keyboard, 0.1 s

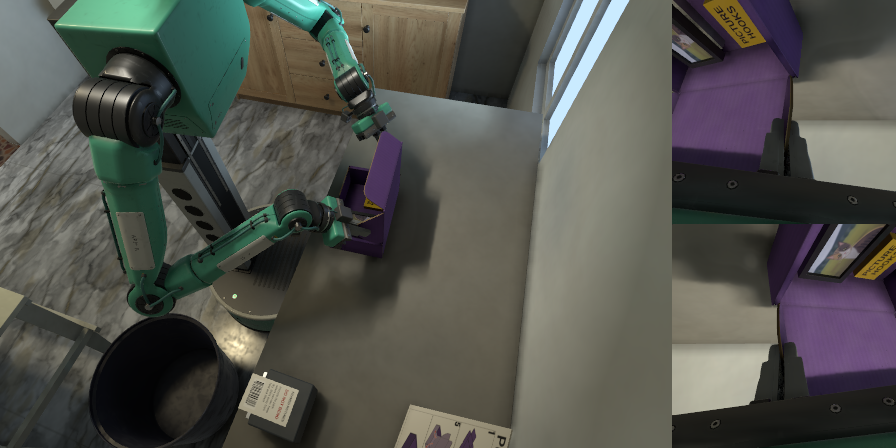R -3 832 481, 71 69 14, -18 -1 98, 3. L 82 835 729, 48 69 -53, 74 0 67, 3. Base. Camera 1812, -7 85 52, 100 9 0

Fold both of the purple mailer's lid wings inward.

R> a1 f1 w3 e4 x3 L> a2 s2 q4 x3
